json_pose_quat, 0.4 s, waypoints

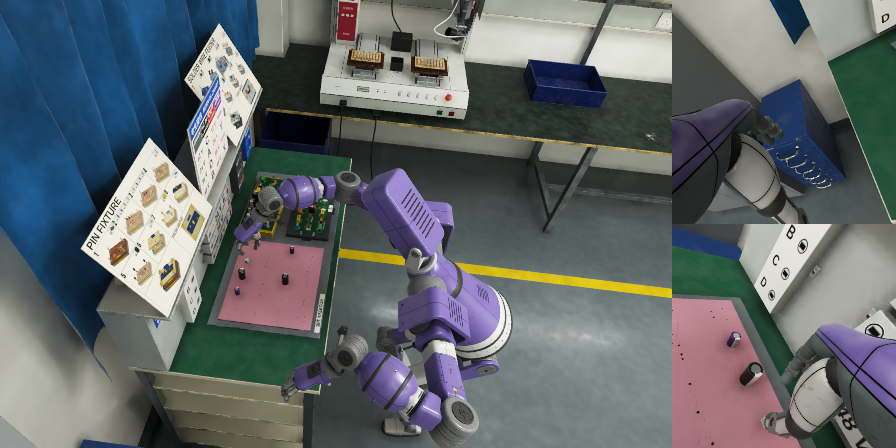R 689 -147 114, 0 0 -100, 81 58 0, 22, tips 15 21 124, 15 72 126, 6 43 74, -10 40 66. L 420 380 197, 0 0 -100, -97 -26 0, 96, tips 15 12 123, 21 -106 124, 4 -106 125, -13 -107 122. Base. Camera 373 950 1480, 1 -68 -73, -100 -7 6
{"right": {"position": [0.689, -0.147, 0.114], "rotation": [0.001, -0.457, -0.890, 0.002], "gripper": 0.022, "thumb": [0.015, 0.021, 0.124], "index": [0.015, 0.072, 0.126], "middle": [0.006, 0.043, 0.074], "ring": [-0.010, 0.040, 0.066]}, "left": {"position": [0.420, 0.380, 0.197], "rotation": [0.000, 0.793, -0.609, 0.002], "gripper": 0.096, "thumb": [0.015, 0.012, 0.123], "index": [0.021, -0.106, 0.124], "middle": [0.004, -0.106, 0.125], "ring": [-0.013, -0.107, 0.122]}, "base": [0.000, 0.000, 0.000]}

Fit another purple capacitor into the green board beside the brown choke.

{"right": {"position": [0.720, -0.053, 0.103], "rotation": [0.000, -0.411, -0.912, -0.001], "thumb": [0.015, 0.020, 0.124]}, "left": {"rotation": [0.001, 0.793, -0.609, 0.002]}}
